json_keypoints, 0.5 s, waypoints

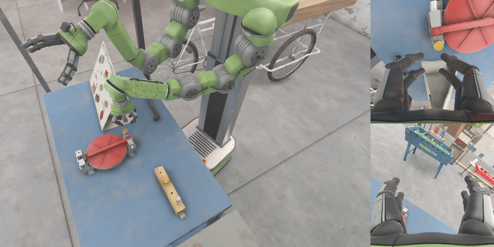R 754 -156 1318, 93 -3 -36, 15 -88 46, 126, tips 18 -74 147, 18 74 147, -18 74 147, -18 -74 147. L 578 -83 948, -6 -13 -99, 90 -43 0, 32, tips 19 24 146, 18 -24 146, -18 -24 146, -18 23 146. Base. Camera 858 557 1768, -45 -41 -79, -71 70 4
{"right": {"points": [641.6, -152.4, 1360.4, 743.0, -91.7, 1284.4, 764.5, -219.9, 1351.1], "thumb": [18.4, -73.9, 146.6], "index": [18.4, 73.7, 146.7], "middle": [-18.4, 73.7, 146.7], "ring": [-18.4, -73.7, 146.7]}, "left": {"points": [585.8, -67.6, 1066.9, 601.5, -94.2, 948.1, 554.8, -71.8, 948.2], "thumb": [18.9, 23.8, 146.1], "index": [18.4, -23.9, 145.9], "middle": [-18.4, -23.7, 145.7], "ring": [-18.4, 22.9, 145.9]}, "base": [0.0, 0.0, 0.000]}

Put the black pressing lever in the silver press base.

{"right": {"points": [641.5, -152.4, 1360.5, 742.8, -91.8, 1284.4, 764.3, -219.9, 1351.2], "thumb": [18.4, -73.8, 146.7], "index": [18.4, 73.6, 146.7], "middle": [-18.4, 73.6, 146.7], "ring": [-18.4, -73.6, 146.7]}, "left": {"points": [561.8, -53.7, 1068.6, 576.2, -80.5, 949.5, 523.7, -85.9, 956.2], "thumb": [18.9, 24.7, 146.5], "index": [18.4, -25.0, 146.3], "middle": [-18.4, -24.7, 146.1], "ring": [-18.4, 24.9, 146.6]}}
